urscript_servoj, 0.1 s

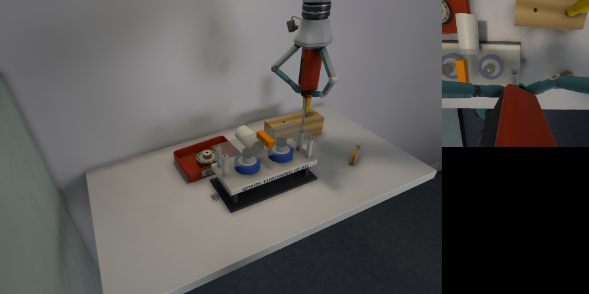R joints 26 116 -42 111 -73 71 -14, 309 -518 228, -2 -1 -100, -96 -29 2, 25, tips 0 -19 166, 16 9 166, -17 10 166. Torso joints 440. Base. Camera 260 207 586, 31 -75 -58, -94 -35 -4
servoj([0.4589, 2.0274, -0.7318, 1.9288, -1.2658, 1.2434, -0.2492])
rq_move(218)
set_thumb([0.000, -0.019, 0.166])
set_index([0.016, 0.009, 0.166])
set_middle([-0.017, 0.010, 0.166])
set_torso([0.440])
set_base([0.000, 0.000, 0.0000])

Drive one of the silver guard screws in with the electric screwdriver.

servoj([0.4650, 2.0286, -0.7476, 1.9352, -1.2737, 1.2225, -0.2473])
rq_move(239)
set_thumb([0.000, 0.004, 0.153])
set_index([-0.011, -0.007, 0.145])
set_middle([0.011, -0.009, 0.145])
set_base([0.000, 0.000, -0.0003])
